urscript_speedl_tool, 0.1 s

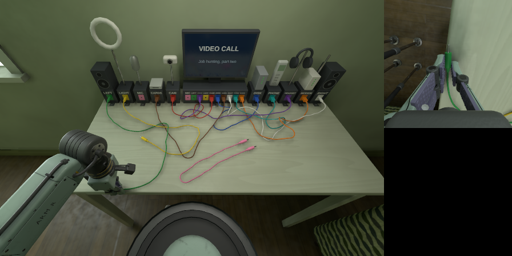R -252 554 203, -5 100 -1, -13 0 99, 10. Base. Head 0 50. Camera 573, 0 76 65, 100 0 0

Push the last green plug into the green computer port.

speedl(in_tool([0.004, 0.000, -0.079, 0.00, 0.00, 0.00]), a=5)
rq_move(238)
set_base([0.000, 0.000, 0.00])
set_head([0.00, 0.00])
